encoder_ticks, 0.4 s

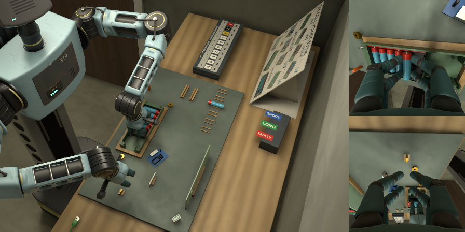R joints 107 53 -108 106 -67 72 39, 458 -158 104, -5 31 -95, -99 -14 1, 12, tips 19 -14 131, 19 14 131, -19 14 131, -19 -14 131. L joints 99 20 -107 106 -84 93 2, 381 81 48, -5 31 -95, 12 -94 -32, 12, tips 19 14 130, 19 -14 130, -19 -14 130, -19 14 130. Torso joints 634. Base. Camera 890 -574 1199, -29 52 -80, 87 49 0
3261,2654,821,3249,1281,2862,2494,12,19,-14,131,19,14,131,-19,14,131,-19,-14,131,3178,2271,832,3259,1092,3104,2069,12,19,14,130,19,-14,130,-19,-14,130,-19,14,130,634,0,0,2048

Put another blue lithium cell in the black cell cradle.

3261,2655,821,3249,1280,2861,2494,12,19,-14,131,19,14,131,-19,14,131,-19,-14,131,3178,2272,832,3260,1091,3103,2070,19,19,18,130,19,-17,130,-19,-17,130,-19,18,131,634,0,0,2048
